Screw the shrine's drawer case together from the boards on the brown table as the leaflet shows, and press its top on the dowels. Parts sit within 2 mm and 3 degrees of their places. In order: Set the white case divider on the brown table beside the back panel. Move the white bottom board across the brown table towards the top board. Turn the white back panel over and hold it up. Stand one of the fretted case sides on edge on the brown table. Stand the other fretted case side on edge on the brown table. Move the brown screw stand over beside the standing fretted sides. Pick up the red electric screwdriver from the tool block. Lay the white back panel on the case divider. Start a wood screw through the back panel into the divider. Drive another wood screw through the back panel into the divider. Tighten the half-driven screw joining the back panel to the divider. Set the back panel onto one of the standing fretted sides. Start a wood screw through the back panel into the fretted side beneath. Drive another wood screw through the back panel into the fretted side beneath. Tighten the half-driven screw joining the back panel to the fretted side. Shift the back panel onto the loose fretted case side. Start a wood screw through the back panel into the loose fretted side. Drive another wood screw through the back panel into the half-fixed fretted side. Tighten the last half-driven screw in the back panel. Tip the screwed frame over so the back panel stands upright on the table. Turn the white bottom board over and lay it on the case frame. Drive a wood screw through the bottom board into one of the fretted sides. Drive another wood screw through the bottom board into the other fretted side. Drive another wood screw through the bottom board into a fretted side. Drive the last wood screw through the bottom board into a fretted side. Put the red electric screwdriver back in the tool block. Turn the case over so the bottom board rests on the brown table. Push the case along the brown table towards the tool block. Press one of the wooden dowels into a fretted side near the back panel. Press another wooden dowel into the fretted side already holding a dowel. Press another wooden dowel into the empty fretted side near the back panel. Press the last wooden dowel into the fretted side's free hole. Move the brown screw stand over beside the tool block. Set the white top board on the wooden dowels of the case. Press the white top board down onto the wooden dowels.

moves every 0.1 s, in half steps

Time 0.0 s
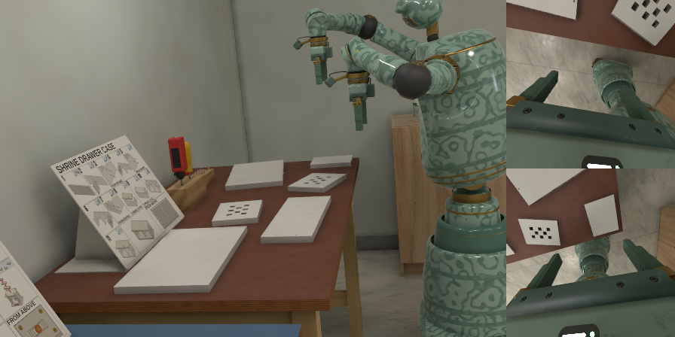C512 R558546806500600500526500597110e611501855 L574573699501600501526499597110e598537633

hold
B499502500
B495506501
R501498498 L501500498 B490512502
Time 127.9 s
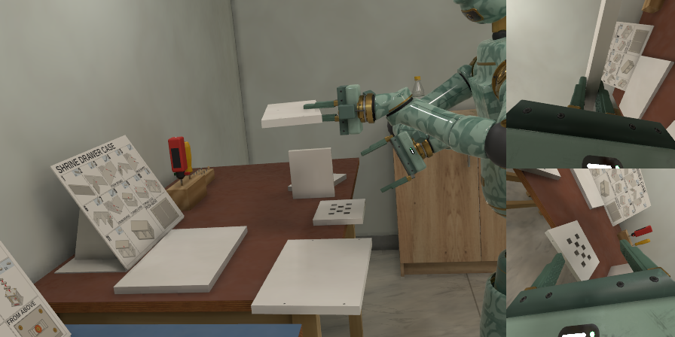C512 R570595644407536500466412534100e608578716 L526547608404500529500600500017e618563533

R499462517529506527500e512524489
R501458517531508529500e514524486
R504470511520506520500e511514491
hold
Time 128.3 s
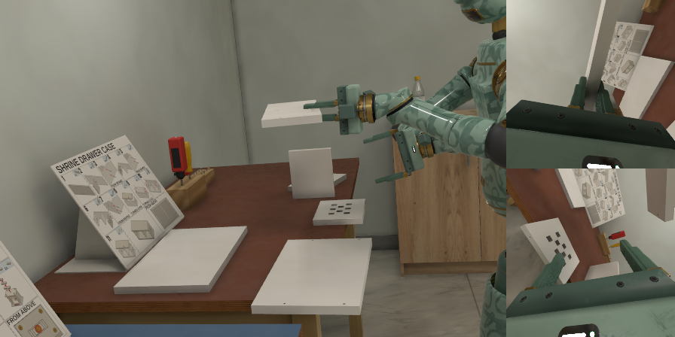C512 R570589647402520509481404519100e611582714 L526547608404500529500600500017e618562533

R502496501
hold
hold
B499502500
B497508500
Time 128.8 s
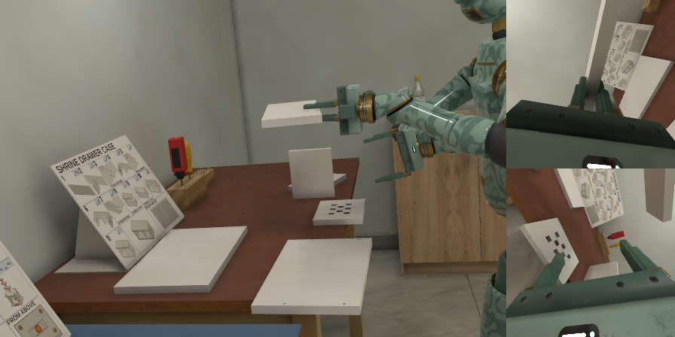C512 R570589647402520509482404519100e611582713 L526547608404500529500600500017e618562533

B494516500
B491524500
B488530500
B486535500
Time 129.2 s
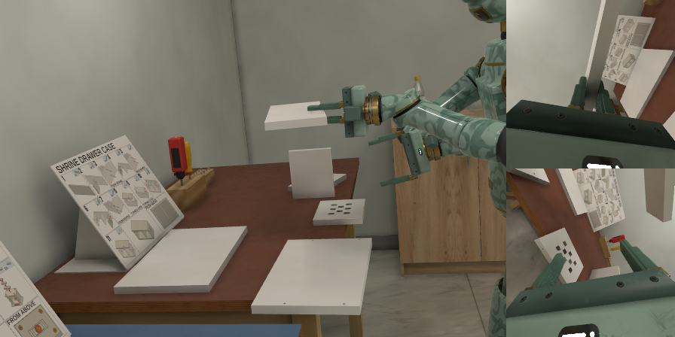C512 R572589635402520509482404519100e613582704 L528547596404500529500600500017e620562523

L503496500 B485539500
B485541500
B485540500
B486537500
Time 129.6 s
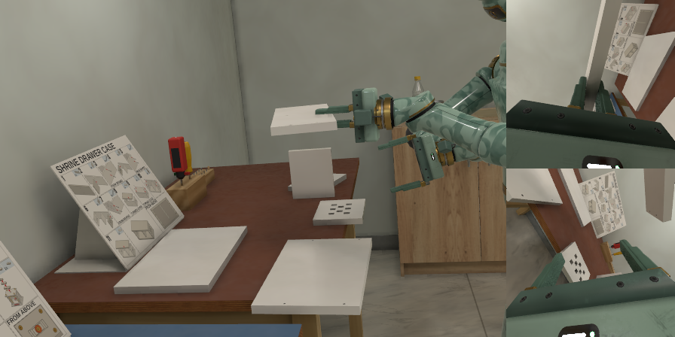C512 R574589619402520509482404519100e615582686 L531547580404500529500600500017e623562505

B488533500
B490527500
B493519500
B496510500
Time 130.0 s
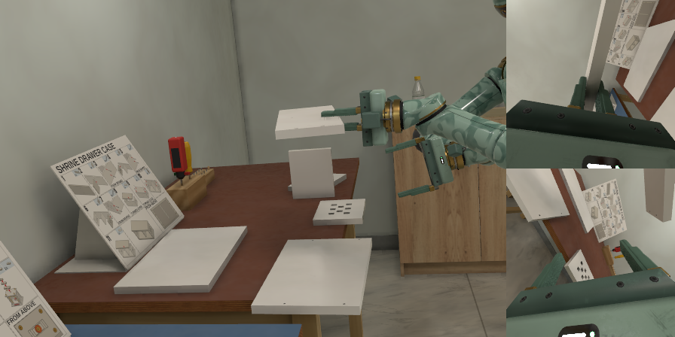C512 R576588606402520509482403519100e617582674 L533547567404500529500600500017e624562493

R502498504499500502500
R502498504
hold
hold
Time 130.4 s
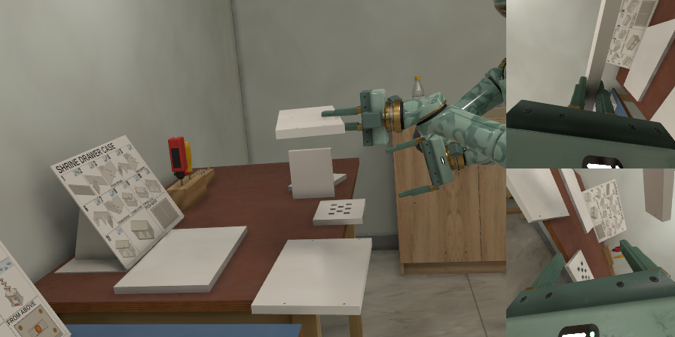C512 R576588607402520509482403519100e617582673 L533547567404500529500600500017e625563492

R502500501 L503496500
R498510512502502501500
R492536538506506505500
R485572574511510512500e503504552
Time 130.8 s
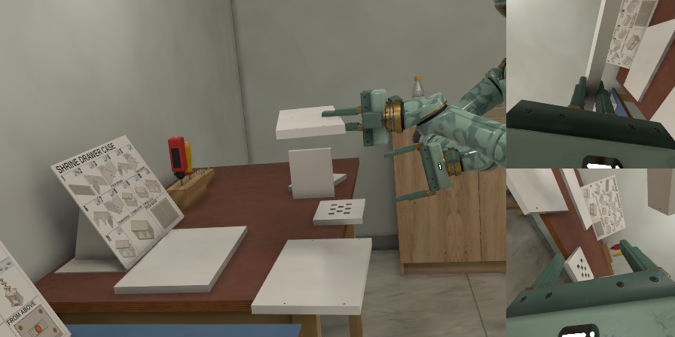C512 R575594612402517512485403517100e618583675 L533548567404500529500600500017e625562492

R482600611515510516500e503502574
R484610639520510517500e509502589
R494606649520508514500e516502590
R503590639517506511500e518498578
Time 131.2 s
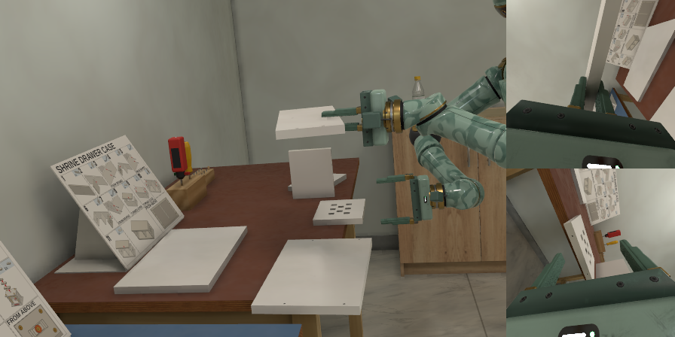C512 R572617641402503520498400504100e620583693 L533547567404500529500600500017e625562492

R507562606512504508500e516498555
R506532560506502502500
R503510521
hold
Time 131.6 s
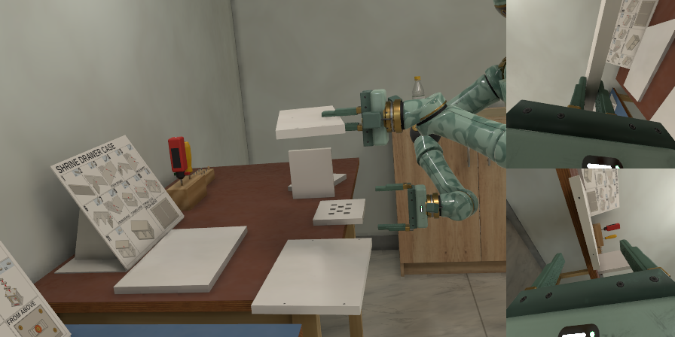C512 R573623652402500520500400500100e622583701 L533548567404500529500600500017e625562492

hold
hold
R502498501
R502498501500500500460
R496498502502500501460
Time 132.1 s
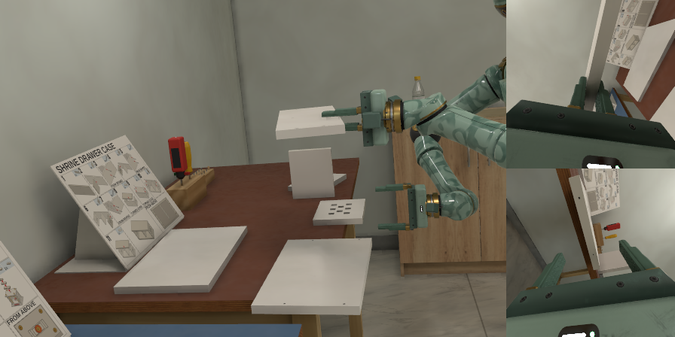C512 R573623652402500521500400500082e622583701 L533548567404500529500600500017e625562492

R490498502502500501468
R487498502e500498503
R487498502e502502504
R493500502
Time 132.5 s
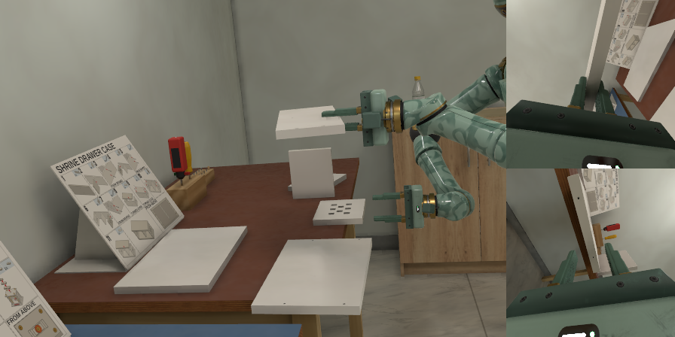C512 R570623652402500521500400500050e622583701 L533548567404500529500600500017e625562492

hold
R500498500
hold
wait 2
R493496499
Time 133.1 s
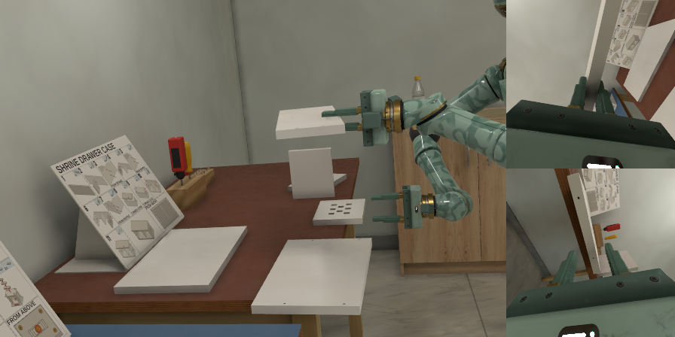C512 R570623652402500521500400500050e622583701 L533548567404500529500600500017e625563492

R481492497
R467492501
R459494505
R454496508
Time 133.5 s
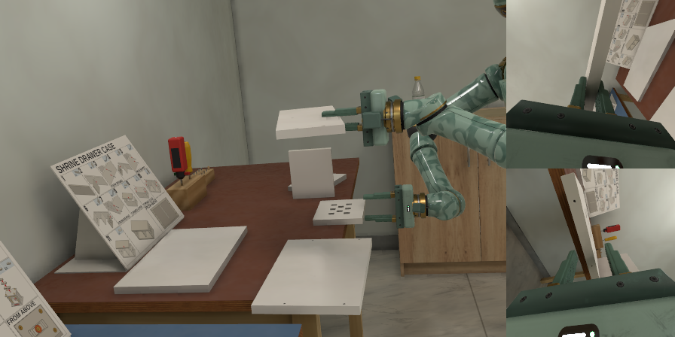C512 R563622652402499521500400500050e619579699 L533548567404500529500600500017e625563492

R457498508
R464498509e485476490
R476498506
R487498502
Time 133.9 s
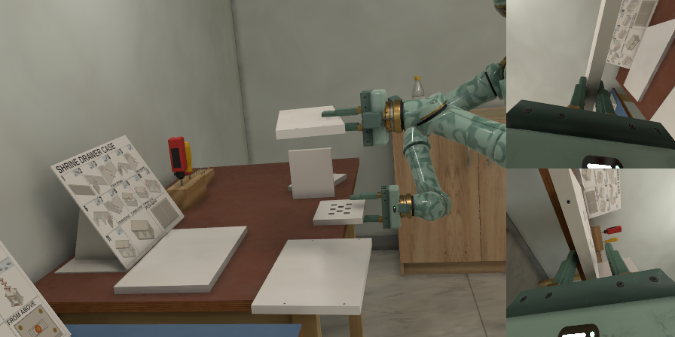C512 R555622654402500521500400500050e616575697 L533548567404500529500600500017e625562492

hold
hold
hold
R502498501500500500460
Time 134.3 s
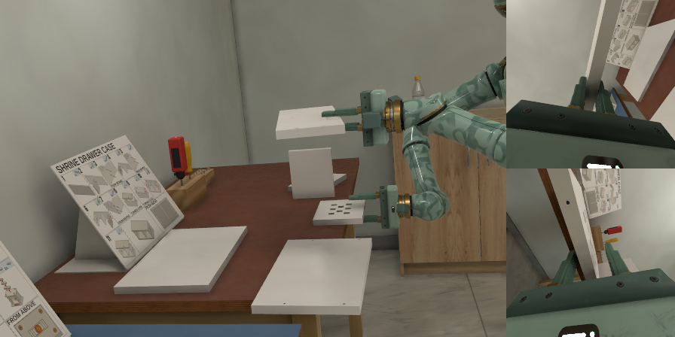C512 R555622654402500521500400500049e616575697 L533548567404500529500600500017e625563492

R502498501500500500460
R502498501500500500465
hold
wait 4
R501496498
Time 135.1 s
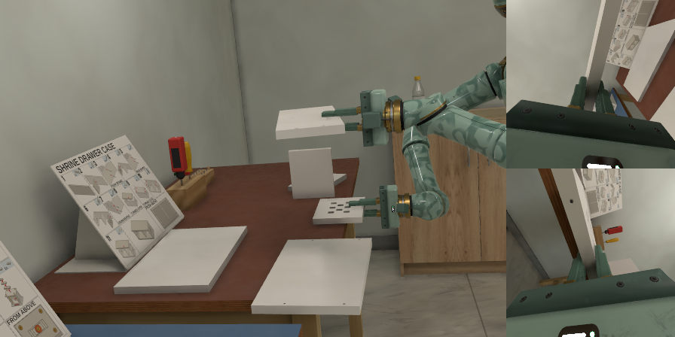C512 R555622654402500521499400500017e616575697 L533548567404500529500600500017e625562492

hold
hold
hold
R502484501
R500468500504500501500
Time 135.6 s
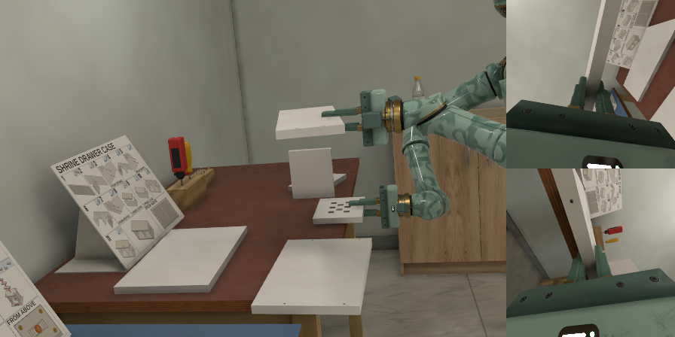C512 R555622654402500521499400500017e616574698 L533548567404500529500600500017e625563492

R497444500517500499500
R494424498532500493500e481440510
R488410498549500492500e475420502
R484406497560500491500e475410495
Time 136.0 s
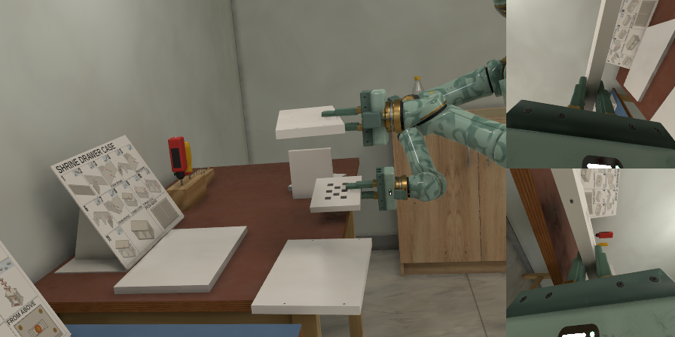C512 R553607654402501520494403478017e612562700 L533547567404500529500600500017e625562492

R484404497564500489500
R483404496566500488500e489418501
R477412496567500489500
R467422496567500489500e496424486
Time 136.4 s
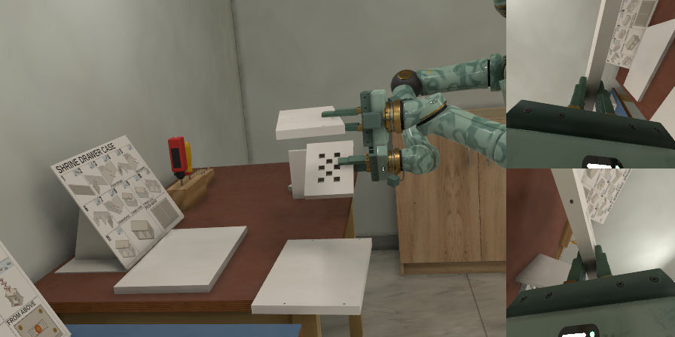C512 R549588653402501520486426435017e610544699 L533548567404500529500600500017e625563492

R448446493566500490500e497448479
R434472491564502489500e495482478
R431504489566500488500e492512475
R438528489564500486500e492532475
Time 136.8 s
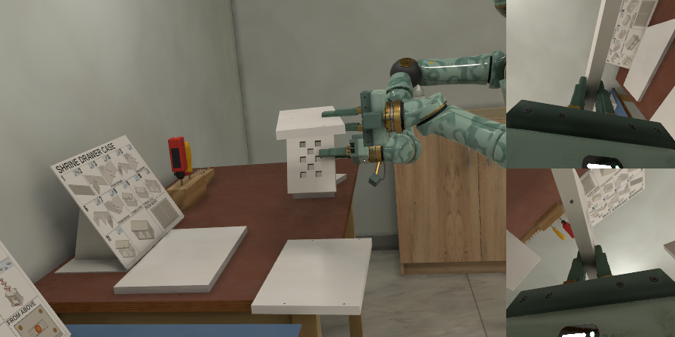C512 R536582651402500521480466408017e608538694 L533548567404500529500600500017e625563492

R458552493556498490500e495554478
R479562498543498492500e499562486
R493554499525500495500e501554493
R500538500511500499500e503540497
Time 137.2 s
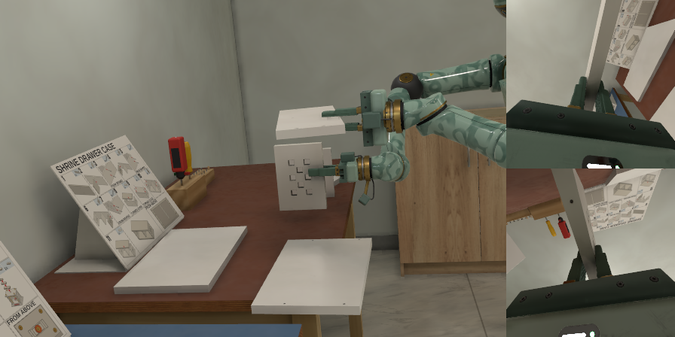C512 R529593650402500520480499402017e608549690 L533548567404500529500600500017e625563492

R503516500e503520500
R504504501e502508501
R503498500500500500500
hold
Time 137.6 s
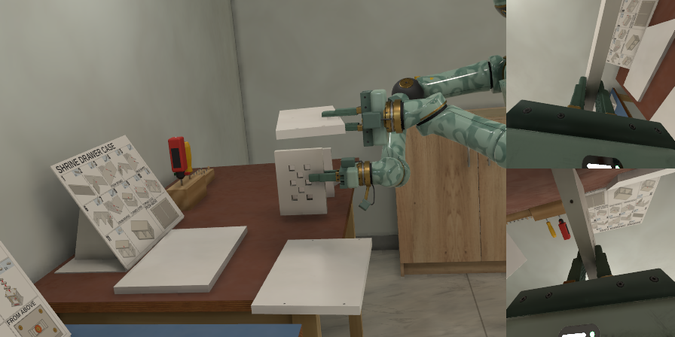C512 R529596650402500520480500402017e608551690 L533548567404500529500600500017e625563492

hold
hold
R502502501
R502506501e503518505
R503508500e505524507
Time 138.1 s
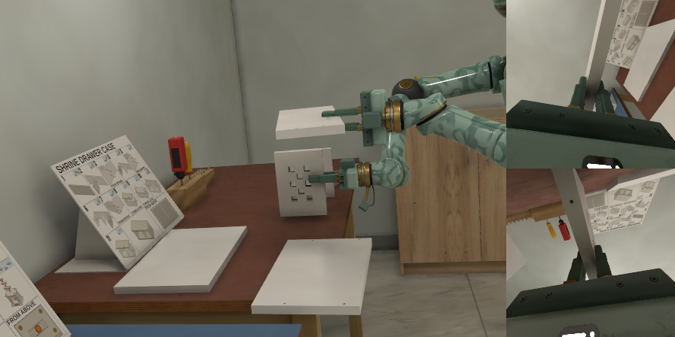C512 R529597650402500520480500402017e608553691 L533548567404500529500600500017e625562492

R503510503e505520507
R503508503e503514503
R503510500
R501508498
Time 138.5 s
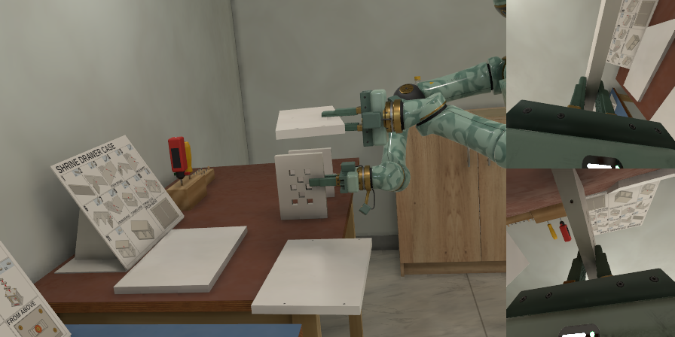C512 R529599650402500520480500402017e609556691 L533548567404500529500600500017e625562492

R503496500 L503496500
hold
hold
hold
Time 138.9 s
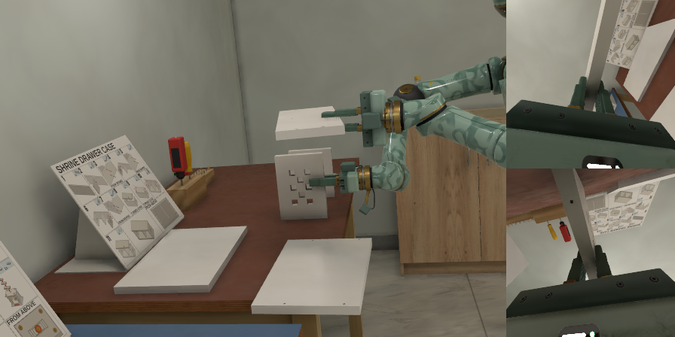C512 R529599650402500520480500402017e609556692 L533548567404500529500600500017e625562492

hold
hold
R501498498500500500533
hold
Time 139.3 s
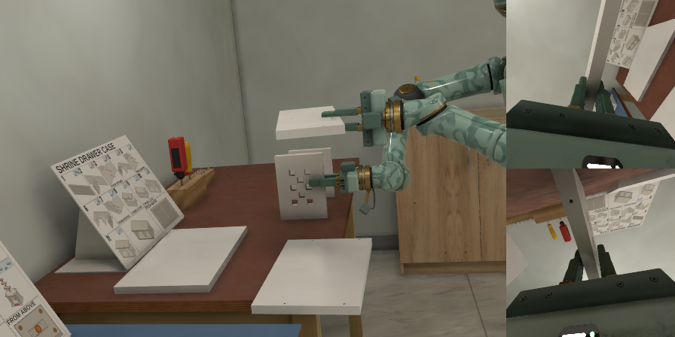C512 R529599650402500520480500402041e609556691 L533548567404500529500600500017e625562492

hold
hold
L502496501
R507498501
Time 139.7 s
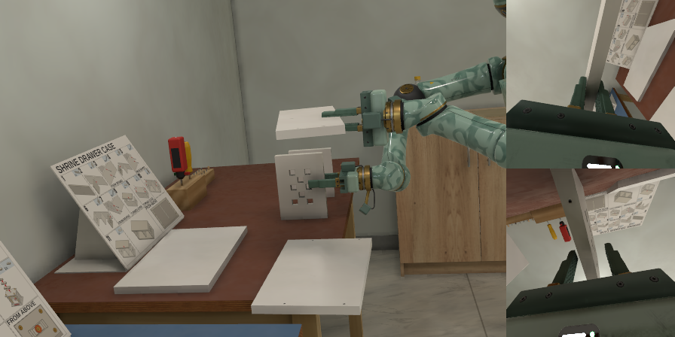C512 R529599650402500520480500402050e609556691 L533548567404500529500600500017e625562492

R517498499
R538498493
R557498488499500502500
R565490492488502498500
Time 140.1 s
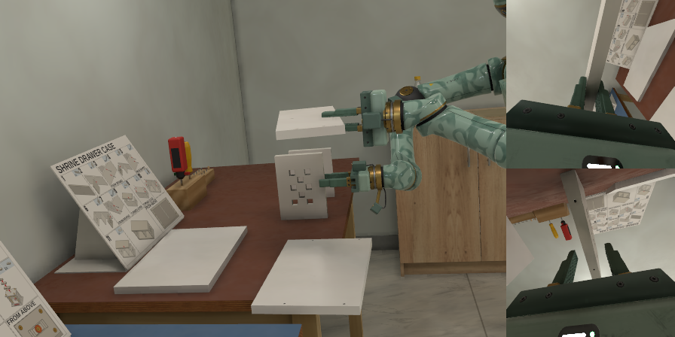C512 R538599648402501520480499402050e610558694 L533548567404500529500600500017e625562492

R557476498473504495500e510506535
R539456510450508491500e511490546
R521440518431510486540
R509430523418514483540
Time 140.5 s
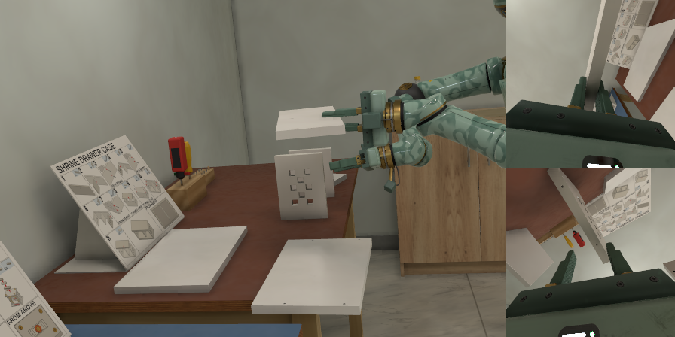C512 R545589650404518522473463411071e612557704 L533548567404500529500600500017e625562492

R505424525415518483540e518480552
R505424525415524483514e516482540
R506424524418530483500e512482529
R508426525421534482500e507482519
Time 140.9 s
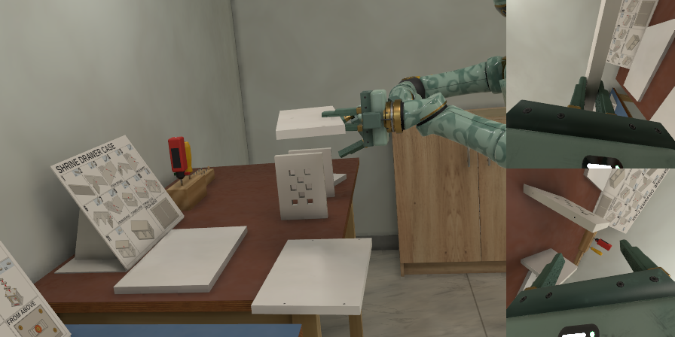C512 R546573656412544520452425455100e616553713 L533548567404500529500600500017e625562492

R508432531422538481500e506480518
R511450543425544481500e509480521
R512468557429548479500
R516486571434554478500
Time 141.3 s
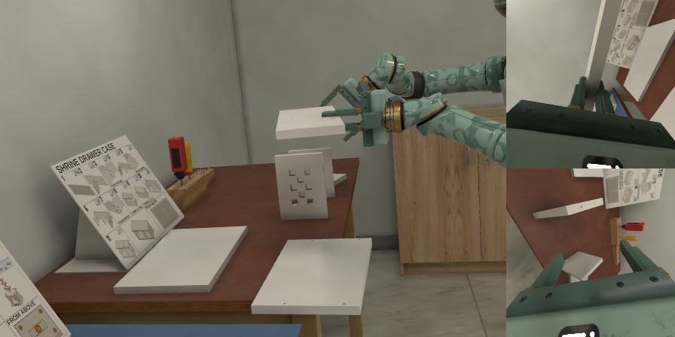C512 R548564666427566516436425517100e618549718 L533548567404500529500600500017e625562492

R517500582437558478500
R517504585441562476500
R517504585444566476500
R517504585450568476500
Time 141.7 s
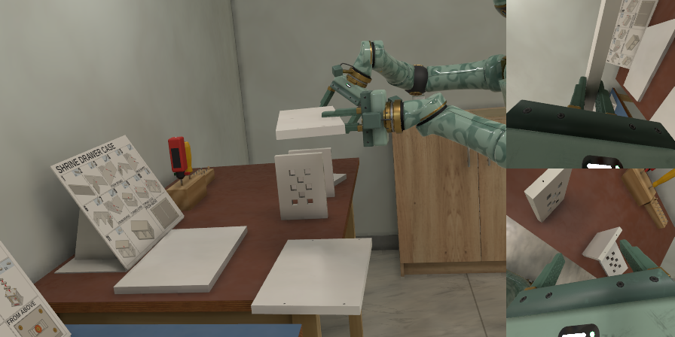C512 R551565683447584513447455572100e624545727 L533548567404500529500600500017e625562492

R518504586453570476500
R520502585457574474500
R519502582464576472500
R519506579469576471500
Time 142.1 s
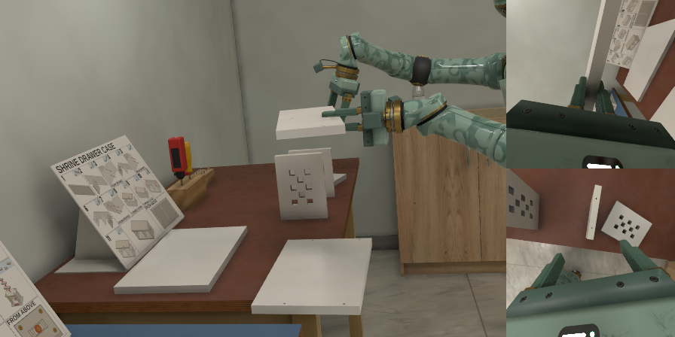C512 R555566701471595508490489599100e629539732 L533548567404500529500600500017e625562492

R518512575472578471500
R516528561478578471500
R515542541485572471500
R512542523490554478500
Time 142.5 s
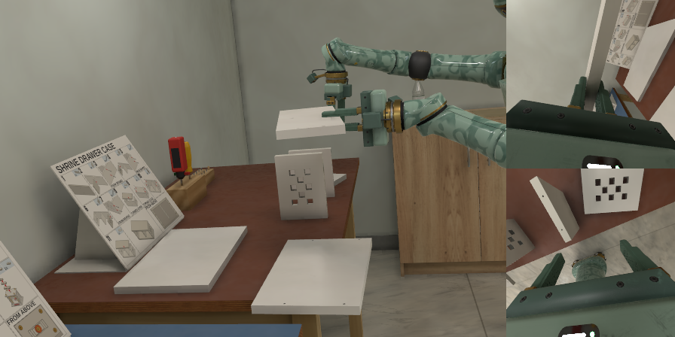C512 R557573712495600502542500591100e628535731 L533548567404500529500600500017e625562492

R508530512493536486500
R505514507498518493500
R503504503
hold
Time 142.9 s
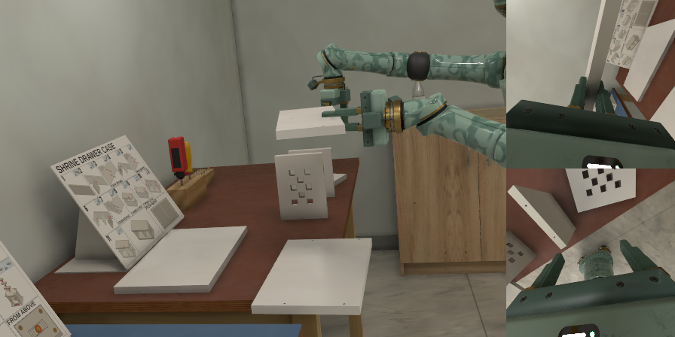C512 R558576714500600500552500585100e627535730 L533548567404500529500600500017e625562492

hold
hold
B502497500
B506493500
B511488500
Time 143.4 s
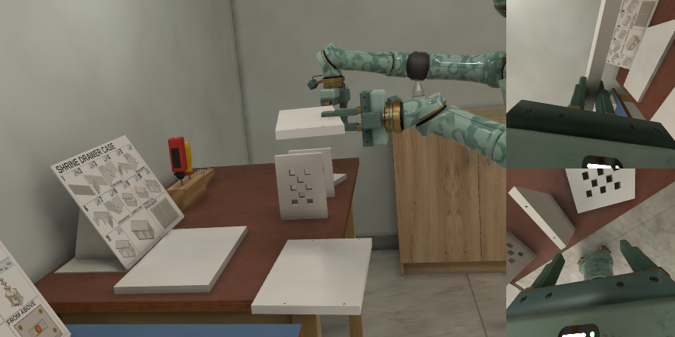C512 R558576715500600501552500585100e627535732 L532548568404500529500600500017e624562494

B515484500
B518480500
B520477500
B522475500
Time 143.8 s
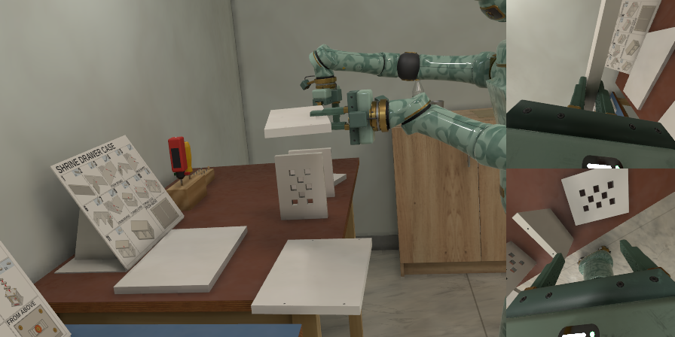C512 R552576724500600500552500585100e621535741 L527548578404500529500600500017e619562503

B522474499
B522475499
B521477500
B518480500
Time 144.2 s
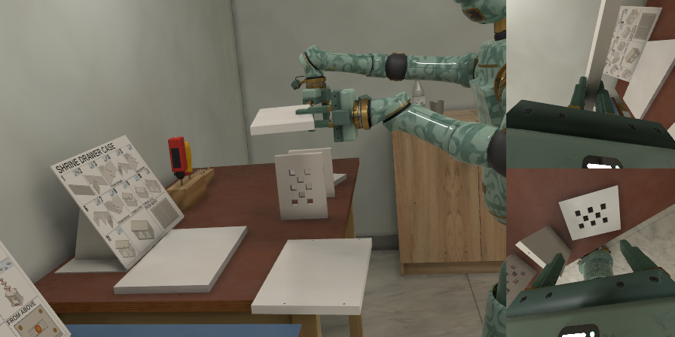C512 R545576737500600500552500585100e614535753 L520548591404500529500600500017e612562515

B514483500
B511487500
B507492500
hold
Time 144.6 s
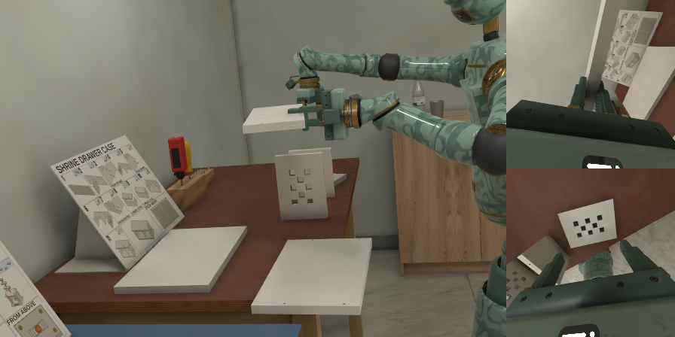C512 R541576744500600500552500585100e611535760 L516548597404500529500600500017e608562522

hold
hold
hold
hold
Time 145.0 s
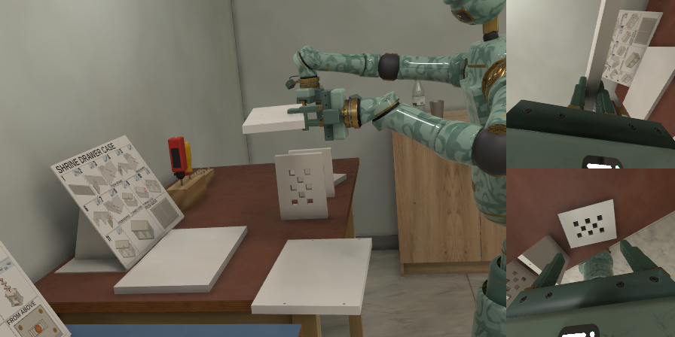C512 R541576743500600500552500585100e611535760 L516548597404500529500600500017e608562522

hold
hold
R503514500 L503496500
R503538500
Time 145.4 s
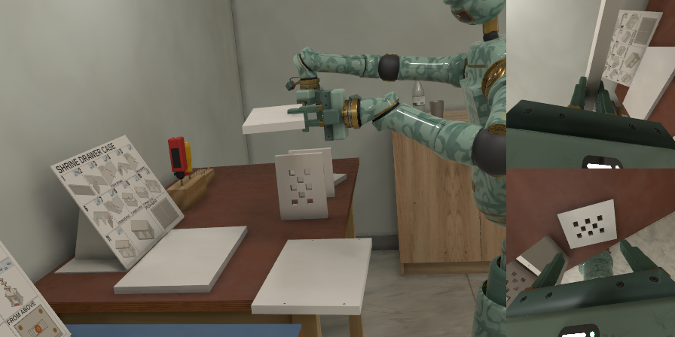C512 R542578743500600500552500585100e611536760 L516548597404500529500600500017e608562522

R503570500
R503594500
R503608500
R503606500
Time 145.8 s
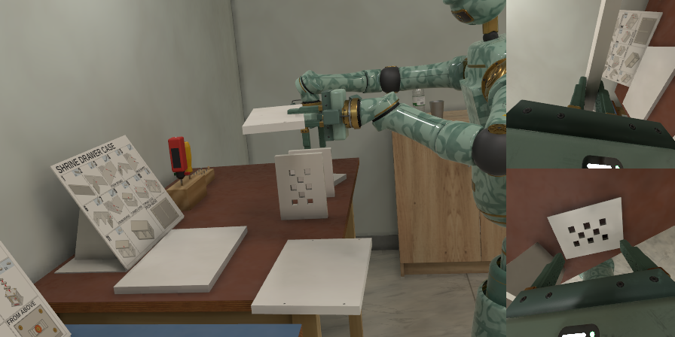C512 R542599743500600500552500585100e612546761 L516548597404500529500600500017e608562522

R503582500
R503552500
R501522498
hold
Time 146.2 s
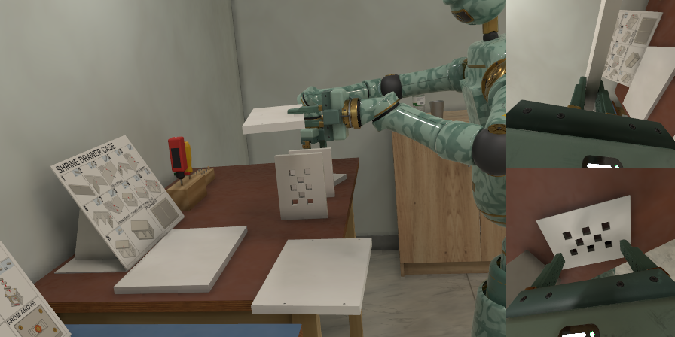C512 R542609743500600500552500585100e612553761 L516548597404500529500600500017e608562522

hold
hold
R502512501
R502528501
R500542500
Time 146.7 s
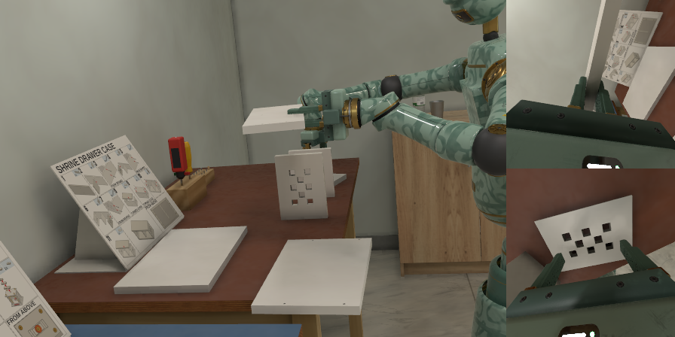C512 R542611743500600500552500585100e612554760 L516548597404500529500600500017e608562522

R500546500
R500538500
R503526500
R503512500
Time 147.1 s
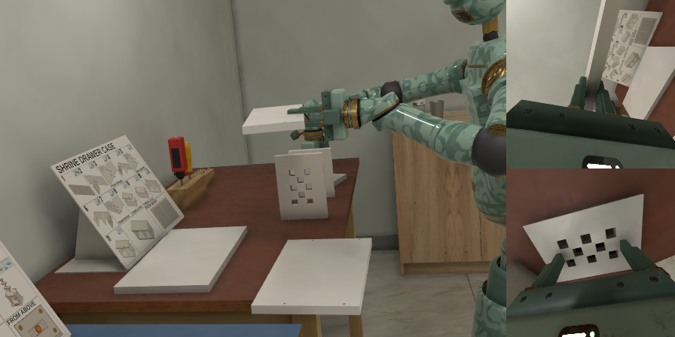C512 R541620743500600500552500585100e612559759 L516548597404500529500600500017e608562522

hold
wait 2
R502500501
R502506501
R501512498
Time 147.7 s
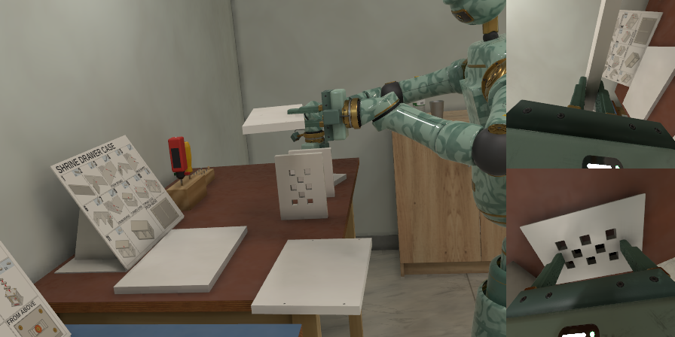C512 R541621743500600500552500585100e612559759 L516548597404500529500600500017e608562522

R501516498
R503518500
hold
R507520501501498498500
